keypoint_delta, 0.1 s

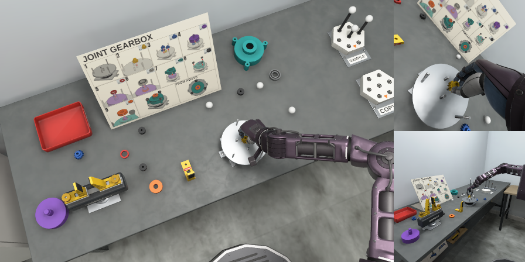R 156 1114 352, 0 100 0, -53 0 85, 8, tips 13 30 105, 20 52 105, 5 49 105, -9 36 47, -18 36 43. Base. Camera 1207, 0 95 32, 100 0 0

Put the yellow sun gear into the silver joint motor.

R499501499496500507504500495t502513496i499492498m500495498r500500500l500500500
